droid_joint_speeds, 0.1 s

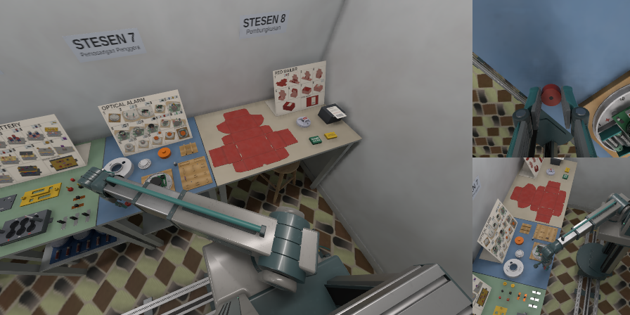R joints -50 85 119 117 0 -85 0, 494 532 45, 0 0 -100, 76 -65 0, 24. Torso joints 630. Base. Camera 24 145 830, 55 -21 -81, -35 -94 0

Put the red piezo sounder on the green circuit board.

[0.30, 0.13, -0.013, -0.013, -0.01, -0.12, -0.02, 0.85, -0.001, 0.000, 0.000, 0.00]
